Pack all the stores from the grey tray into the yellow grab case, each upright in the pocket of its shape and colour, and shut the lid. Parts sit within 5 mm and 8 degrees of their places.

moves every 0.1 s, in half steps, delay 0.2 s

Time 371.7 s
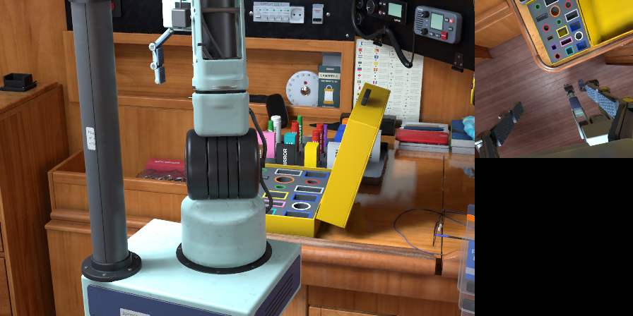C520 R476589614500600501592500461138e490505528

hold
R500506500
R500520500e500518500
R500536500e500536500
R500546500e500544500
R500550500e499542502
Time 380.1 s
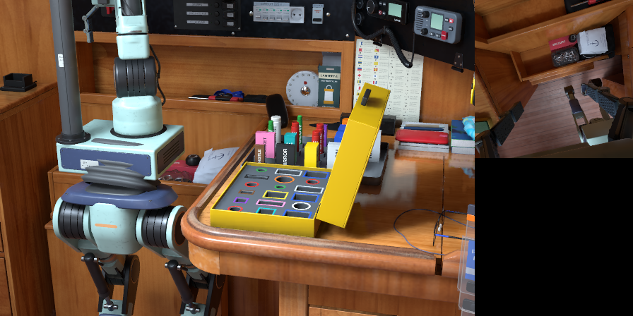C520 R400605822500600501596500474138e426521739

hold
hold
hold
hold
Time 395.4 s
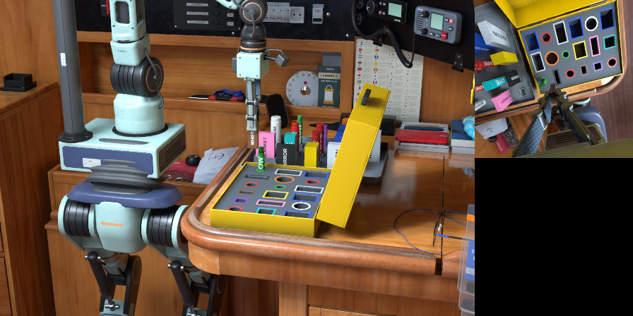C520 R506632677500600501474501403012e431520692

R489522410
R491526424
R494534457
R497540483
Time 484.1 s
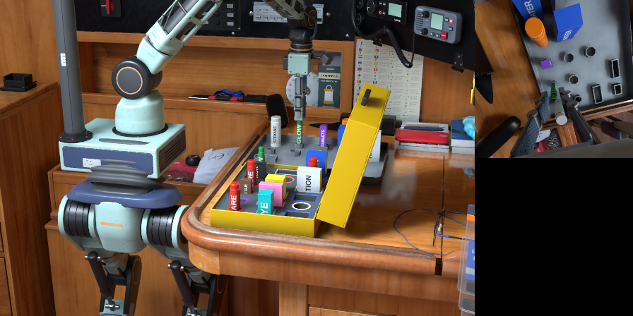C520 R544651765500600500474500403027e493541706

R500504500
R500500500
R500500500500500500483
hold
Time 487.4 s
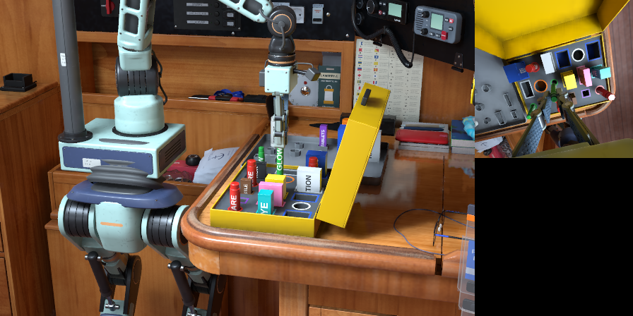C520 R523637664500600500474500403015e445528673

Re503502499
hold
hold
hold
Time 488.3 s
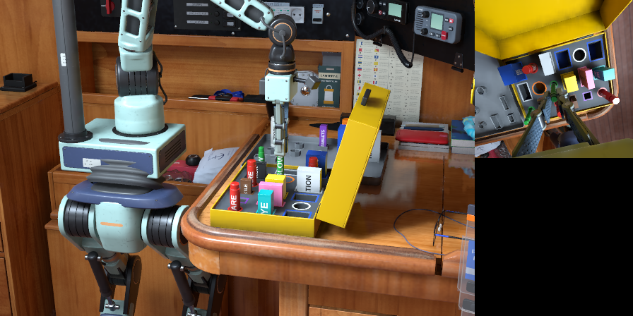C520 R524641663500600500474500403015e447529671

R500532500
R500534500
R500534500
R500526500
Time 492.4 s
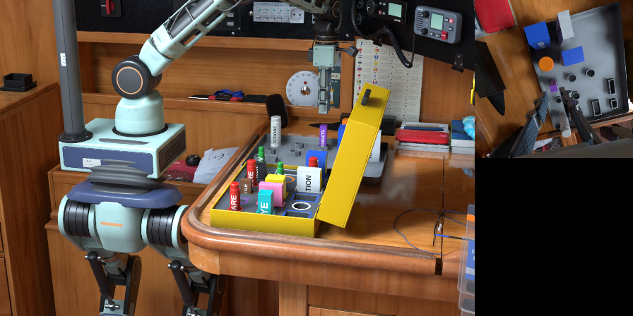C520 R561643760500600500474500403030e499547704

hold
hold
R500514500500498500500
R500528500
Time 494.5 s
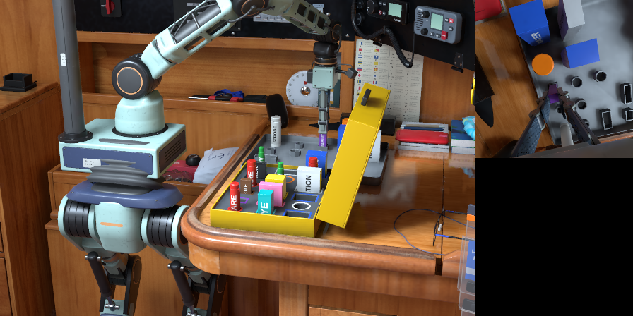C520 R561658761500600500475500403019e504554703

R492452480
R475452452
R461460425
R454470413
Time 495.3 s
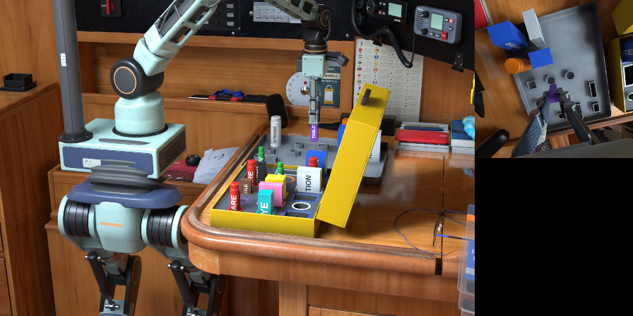C520 R548643735501600501475501403019e483538687

R449480404
R449480404
R450480402e419470487
R451480405
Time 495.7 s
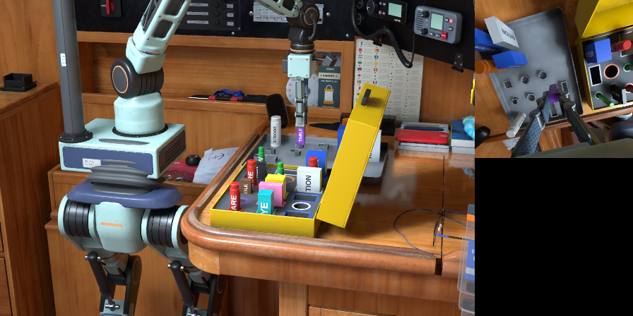C520 R537638714501600501475501403019e464530679

R451480405
R451480405
R450480402
R449480404
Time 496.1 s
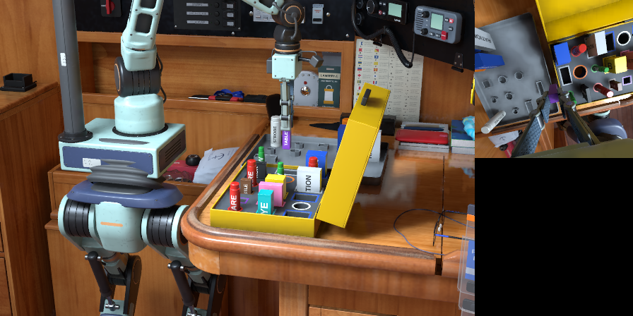C520 R526634693501600501475501403019e447526678

R449480404499502502500
R451480405
R450480402e447508481
R450482402
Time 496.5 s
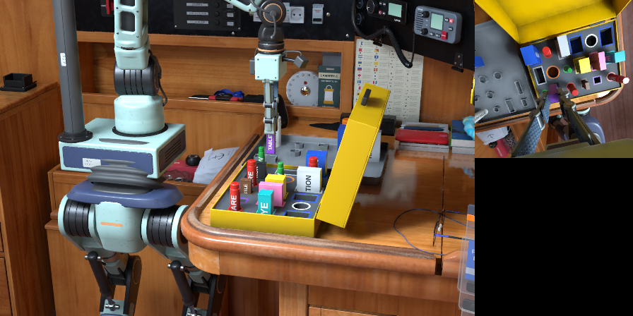C520 R516630674501600501474501403019e433525677

R451492405
R453510405
R461532421
R473556446
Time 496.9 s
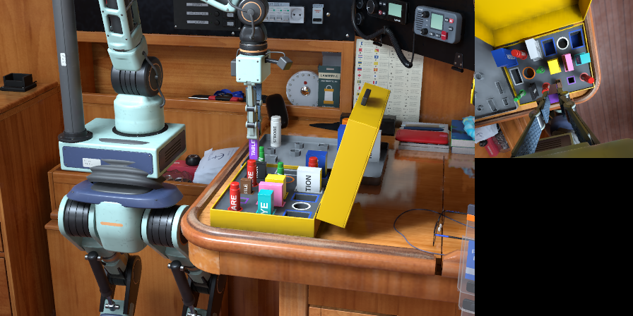C520 R503628651501600501474501403019e423528671

R486562473
R495556491
R500540500
R500528500
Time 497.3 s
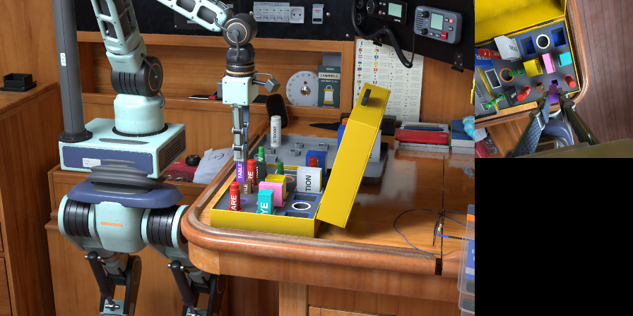C520 R499640643500600500474500403019e423532664

R502514501
R500504500
hold
R500500500
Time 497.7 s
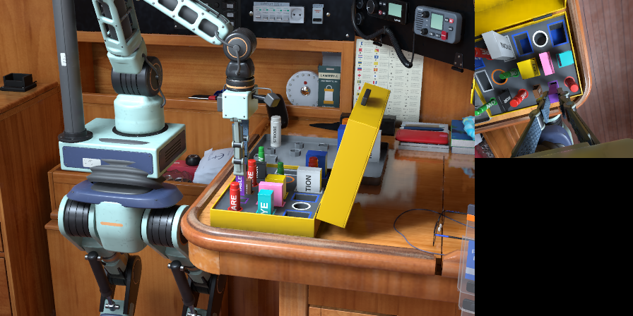C520 R499644643500600500474500403019e424533663

hold
R500502500
R499506502
R499512502
R499520502
R499528502
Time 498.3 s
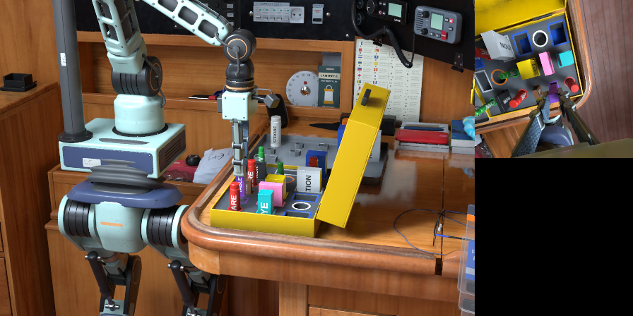C520 R499645643500600500474500403019e425533662

R500532500
R500534500
R501532498
R500530500
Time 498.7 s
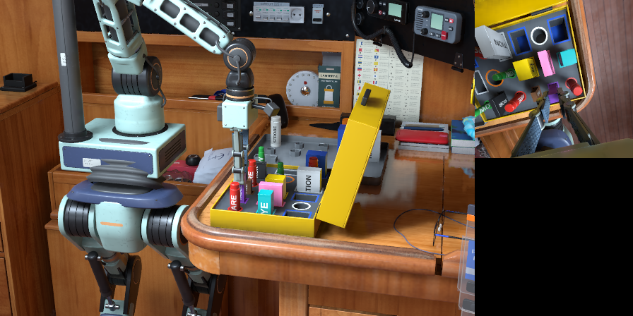C520 R499651643500600500474500403019e427535659

R500522500
R500514500
hold
hold
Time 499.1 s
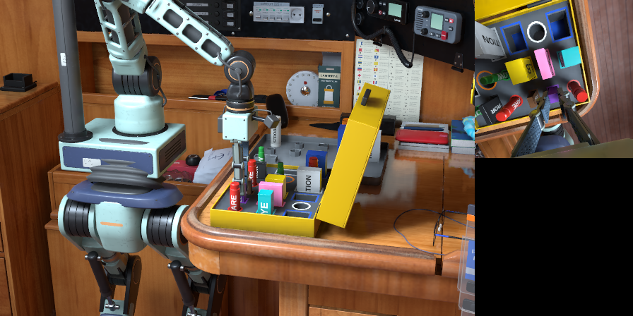C520 R499657643500600500474500403019e428537657

R498504499500500500510
R498504499500500500505
hold
hold
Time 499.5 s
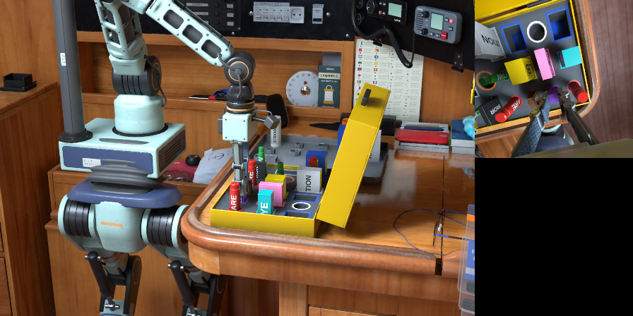C520 R499658643500600500474500403024e428537657

R500486500
R500464500
R505444507500496500500
R515428519500492500500
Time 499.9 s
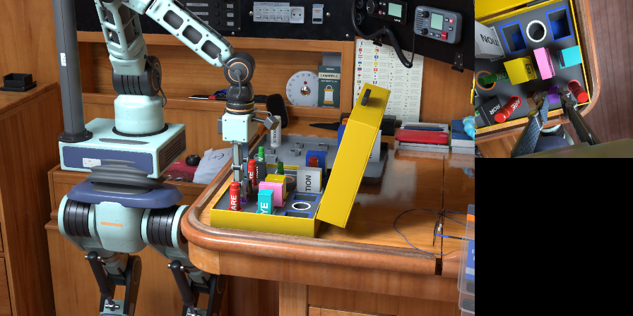C520 R499654643500600500474500403024e427536659

R529430537500484500522
R543444557502474501500
R556464572502466501500
R561482579500462500500
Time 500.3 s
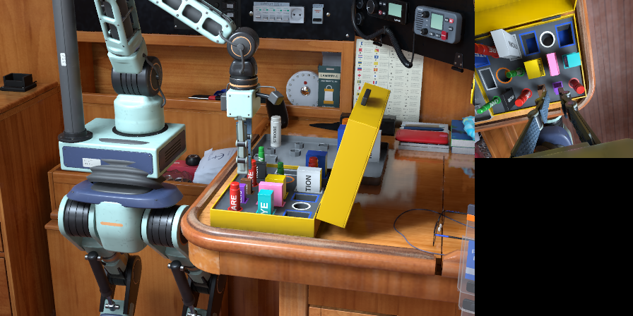C520 R505640651500600500486500401032e427532665

R561492579500462500500
R559496578502462501500
R561498579502462501500e560518483
R561498579501464498500e563518486
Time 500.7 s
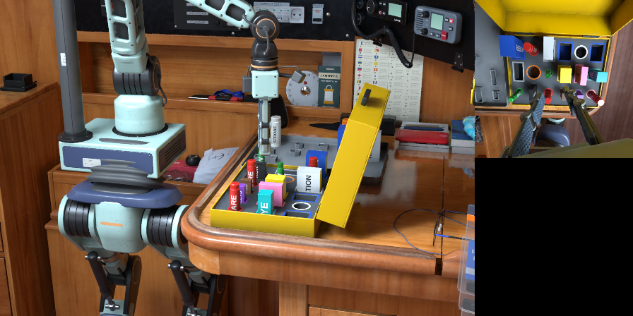C520 R518637668500600500515500401046e438533663

R561498579501464498500e566518493
R561498579501464498500
R561498579501464498500
R559498578500464500500
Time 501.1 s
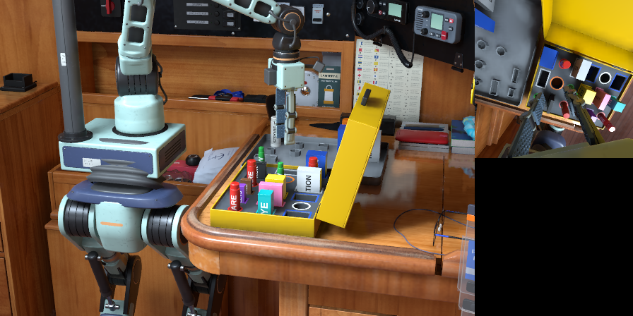C520 R531636684500600500539500408046e454537662

R559498578500464500500
R561498579501462498500
R559496578501462498500
R561496579501464498500
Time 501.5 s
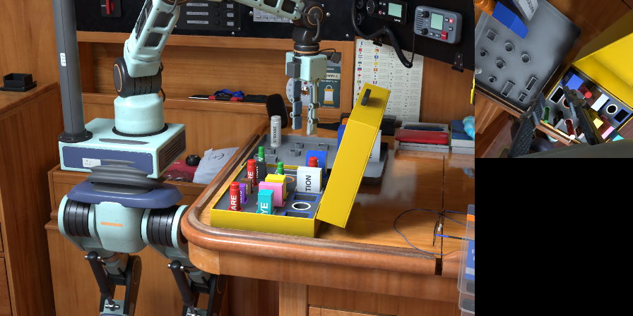C520 R546636703499600500566500425046e471542665

R561498579501464498500
R561498579501464498500
R561500579501464498500
R562500582501462498500
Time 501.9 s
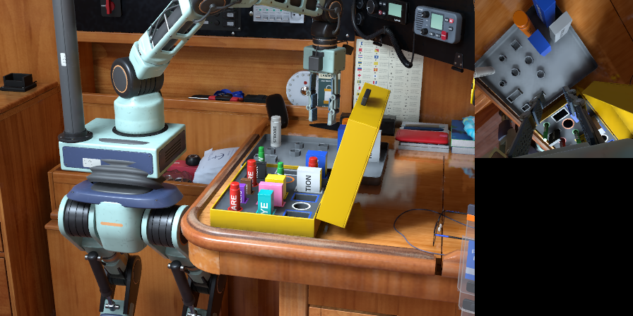C520 R557635718500600500582500443046e488550672

R558504578501464498500
R551510568501468498500
R537520547501478498500
R520532523501490498500
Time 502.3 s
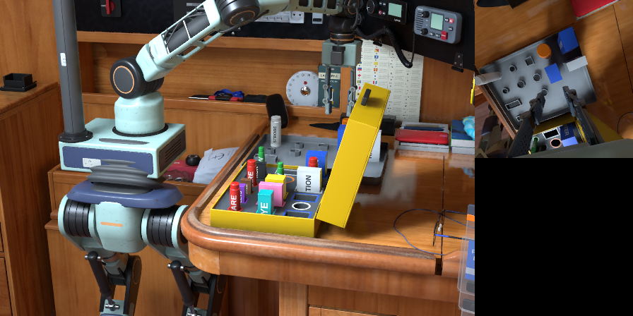C520 R572636737499600500595501470046e502559684

R506534505501496498500
R500526500
R500514500
R500506500
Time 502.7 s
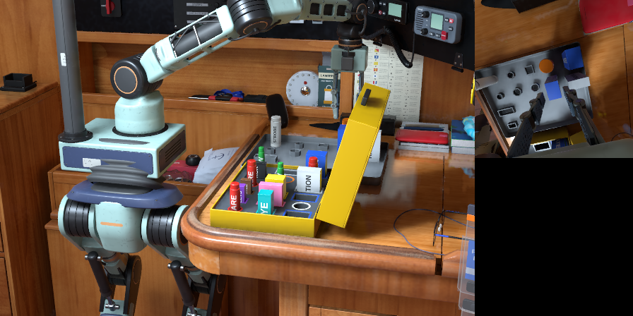C520 R574642740500600500597501475046e506563686

hold
hold
R497512496
R497526496
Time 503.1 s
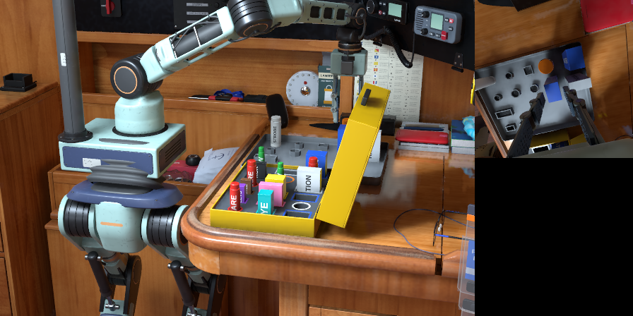C520 R574644740500600500597500475046e506563686

R499532497
R498530499
R498524499
R500520500
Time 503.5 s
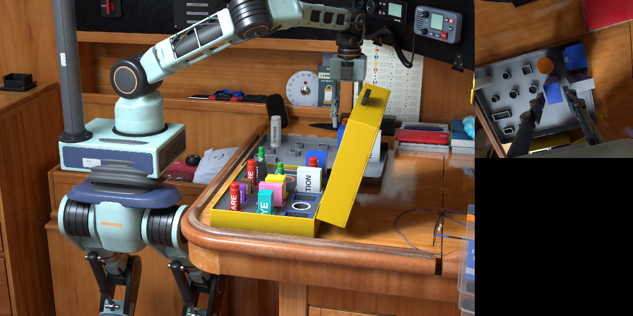C520 R574649739500600500597500475046e507565685

R500512500
hold
R500500500
R500500500500500500485
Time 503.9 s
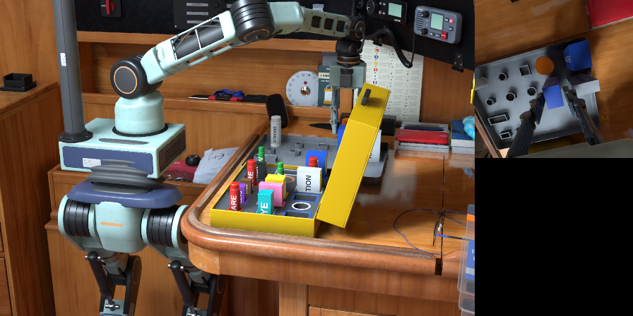C520 R574653739500600500597500475046e507566684

hold
hold
hold
hold
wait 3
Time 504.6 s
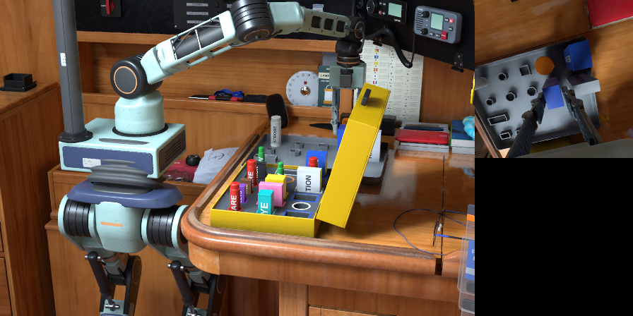C520 R574653739500600500597500475036e507566684

R500496500
R500476500
R500452500500502500500
R496428494498508499500
R494414486500516500500
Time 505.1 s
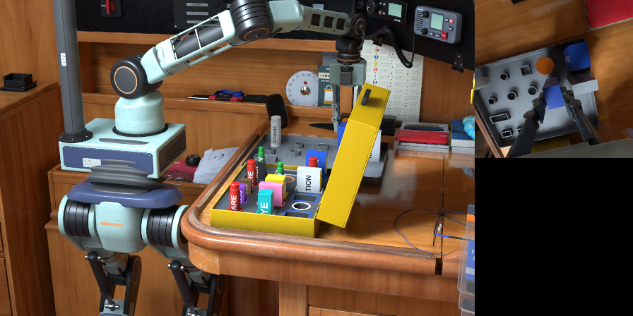C520 R574646739500600500596500473036e506564685

R480416463500524500500
R468434442500530500500
R459454424500532500500
R455470415499532502500
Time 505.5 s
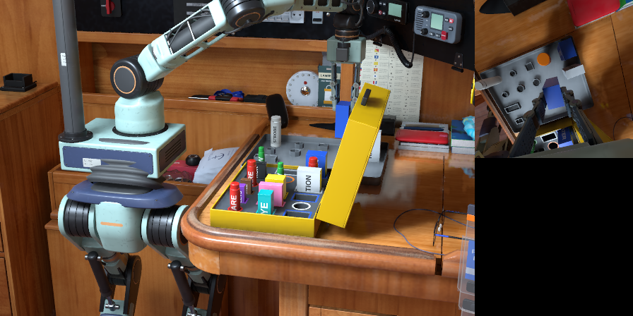C520 R570631732501600500591499458036e498554681

R453482410499534502500
R455490411499534502500
R457492407499534502500
R459492406501532503500
